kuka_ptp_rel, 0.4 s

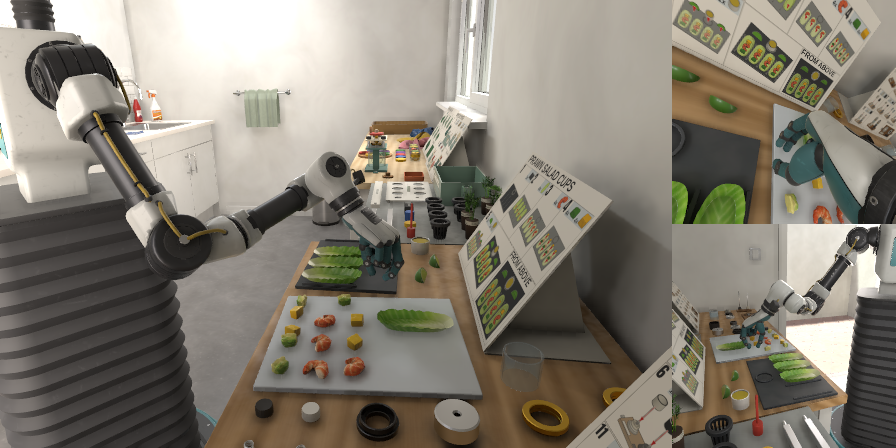R joints 9 32 99 -2 -92 68, 434 -493 62, 1 0 -100, 37 -93 0, 18, tips 15 31 124, 23 63 125, 6 63 125, -10 41 66, -21 39 60. Torso joints 347. Base. Camera -145 -1049 434, 61 73 -32, 76 -65 -2

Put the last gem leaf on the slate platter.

PTP_REL {A1 7.08, A2 3.27, A3 -13.65, A4 -0.09, A5 -9.95, A6 21.14}
GRIP(17.9)
